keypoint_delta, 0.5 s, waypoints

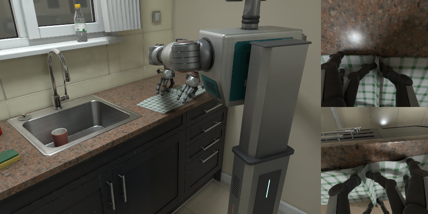R 172 561 1485, -21 97 16, -69 -3 -72, 0, tips 0 -31 144, 23 80 144, 0 -14 139, -23 79 145. L 41 561 1612, -2 100 -2, 70 3 71, 1, tips 0 17 145, 23 -77 145, 0 -1 146, -23 -81 144. Base. Camera 750, -1 39 92, 100 2 0

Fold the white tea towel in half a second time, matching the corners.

R500428507514499514520502520t500505500i500497501m500504503r500499500 L499429508513497512519501519t500484494i500500500m500521488r500503501 B500500500
